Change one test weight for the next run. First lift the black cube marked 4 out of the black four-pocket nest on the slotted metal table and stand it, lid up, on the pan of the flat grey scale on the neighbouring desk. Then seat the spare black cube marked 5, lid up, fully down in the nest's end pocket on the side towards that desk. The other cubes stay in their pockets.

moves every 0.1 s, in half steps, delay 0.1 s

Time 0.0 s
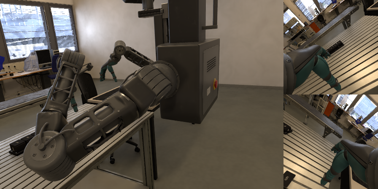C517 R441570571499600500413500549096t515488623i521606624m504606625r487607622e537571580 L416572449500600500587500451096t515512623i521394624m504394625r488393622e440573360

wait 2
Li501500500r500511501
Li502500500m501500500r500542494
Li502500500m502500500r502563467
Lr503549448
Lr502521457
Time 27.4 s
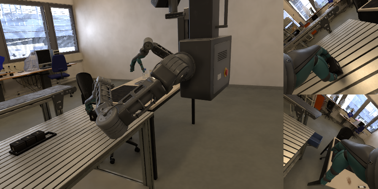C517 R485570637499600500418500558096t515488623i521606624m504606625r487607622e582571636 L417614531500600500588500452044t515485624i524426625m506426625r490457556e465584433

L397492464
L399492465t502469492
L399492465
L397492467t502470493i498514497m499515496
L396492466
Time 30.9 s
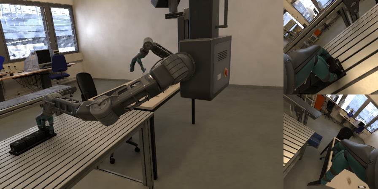C517 R485570637499600500418500558096t515488623i521606624m504606625r487607622e582571636 L358626510496600498587503451044t515485624i524425625m506426626r490457556e457577451

L497506501502500494500
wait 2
L501504498t502469493
Lt501476495i499510498m500511497
Lt500492499i500503499m500504499
L501500498t500501500i500499500m500499500
Lt500503500i500497500m500497500
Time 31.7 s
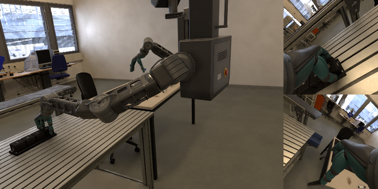C517 R485570637499600500418500558096t515488623i521606624m504606625r487607622e582571636 L357626510499600499587500451048t515487624i524425625m506425626r490457556e456577452

Lt500505500i500495500m500495500
Lt500515500i500483500m500482500r500502504
Lt500516500i500480500m500479500r500501505
Lt500511500i500486500m500486500r500501505
L500496500t500503500r500501505
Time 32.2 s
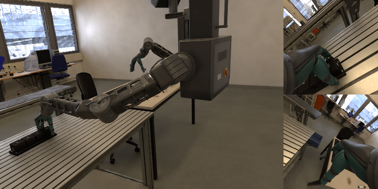C517 R485570637499600500418500558096t515488623i521606624m504606625r487607622e582571636 L357626510499600499587501451085t515504624i524404626m506404626r490458561e456577452

L500480500r500501505
L500460500r500501504
L500436500
L501420498
L509410497
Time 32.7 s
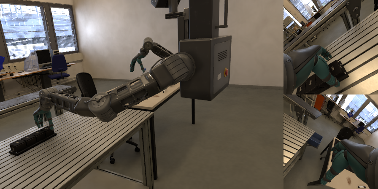C517 R485570637499600500418500558096t515488623i521606624m504606625r487607622e582571636 L358614510498600499587501451085t515504625i524403626m506403626r490460566e455573450

L517410492
L523414486
L525424483e497476467
L522442488
L515460491
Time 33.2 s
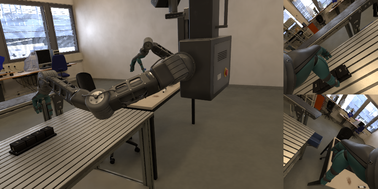C517 R485570637499600500418500558096t515488623i521606624m504606625r487607622e582571636 L363594507498600499587501452085t515504625i524403626m506403626r490460566e454568443

L509480497
hold
hold
hold
hold
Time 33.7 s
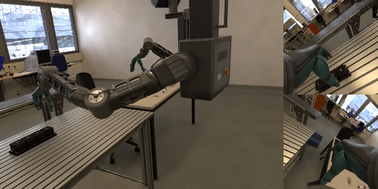C517 R485570637499600500418500558096t515488623i521606624m504606625r487607622e582571636 L364591506499600499587501452085t515504625i524403626m506403626r490460566e454567442

hold
hold
hold
hold
hold
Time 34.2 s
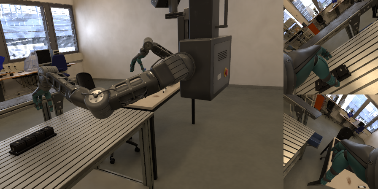C517 R485570637499600500418500558096t515488623i521606624m504606625r487607622e582571636 L364591506499600499587501452085t515504625i524403626m506403626r490460566e454567442

done
